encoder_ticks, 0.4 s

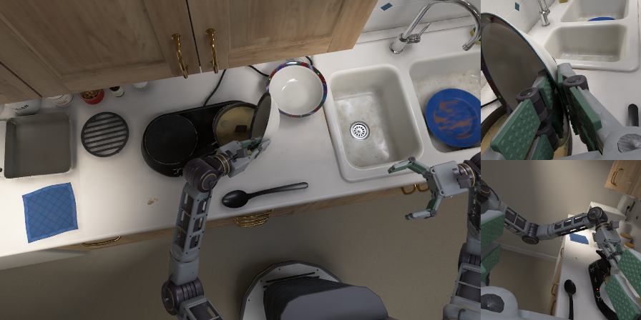R joints 32 42 4 117 -49 81 -33, 437 -184 435, -7 100 -7, 100 7 -4, 112. L joints 44 31 -19 99 -97 73 -28, 670 115 273, 38 -82 -43, -90 -44 5, 7. Torso joints 382. Camera 345 238 1368, 25 -5 -97, -17 -98 0
2415,2529,2098,3381,1492,2966,1677,112,2543,2403,1834,3172,946,2879,1731,7,382

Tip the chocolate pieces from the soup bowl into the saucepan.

2415,2528,2098,3381,1492,2966,1677,112,2505,2386,1899,3127,1041,2860,1708,0,382
